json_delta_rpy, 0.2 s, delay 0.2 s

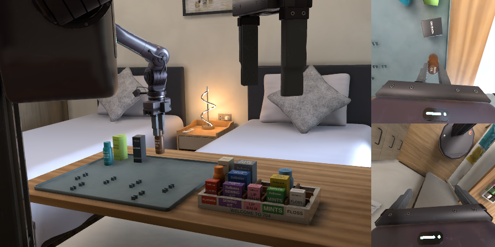R 290 -383 404, 0 0 -100, 0 100 0, 110. L 304 687 128, 1 0 -100, 71 71 1, 25. Base. Camera 105 -828 448, 19 96 -19, 98 -20 -4

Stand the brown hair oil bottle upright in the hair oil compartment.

{"left": {"position": {"x": 11.5, "y": -21.4, "z": 26.5}, "rotation": {"roll": -0.1, "pitch": 0.2, "yaw": 0.3}, "grip": 0.20}}
